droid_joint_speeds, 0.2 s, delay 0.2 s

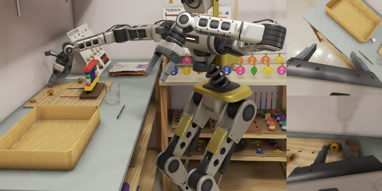R joints 74 71 -86 53 -92 46 8, 527 -648 27, 49 -22 -85, -41 -91 0, 47. L joints 120 64 -100 123 -97 73 50, 463 227 236, 58 -11 -81, -18 -98 0, 110. Torso joints 317. Base. Camera 1240 1313 591, -53 -79 -31, -83 56 -4

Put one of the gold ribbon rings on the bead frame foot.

[0.00, 0.00, 0.00, 0.00, 0.00, 0.00, 0.00, 1.00, 0.00, 0.00, 0.00, 0.00, 0.00, 0.00, 0.00, 0.00, 0.000, 0.000, 0.000, 0.00]
